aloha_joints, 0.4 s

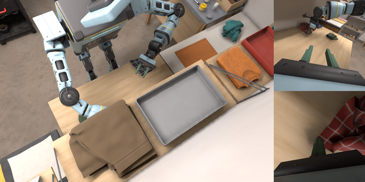R joints 100 20 -97 57 85 -55 -5, 662 -131 776, 22 20 -95, 70 -72 1, 0. L joints 63 68 -68 137 39 -15 21, 400 110 931, 45 -83 -34, -87 -49 1, 43. Torso joints 422. Base. Camera 761 -284 1988, -24 27 -93, 54 83 10
[1.106, 1.189, -1.187, 2.389, 0.686, -0.270, 0.366, 0.39, 1.752, 0.341, -1.697, 1.002, 1.489, -0.962, -0.086, 0.00, 0.422, 0.000, 0.000, 0.000]

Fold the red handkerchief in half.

[1.107, 1.190, -1.187, 2.389, 0.686, -0.270, 0.366, 0.39, 1.807, 0.229, -1.696, 0.833, 1.563, -1.194, -0.216, 0.31, 0.422, 0.000, 0.000, 0.000]
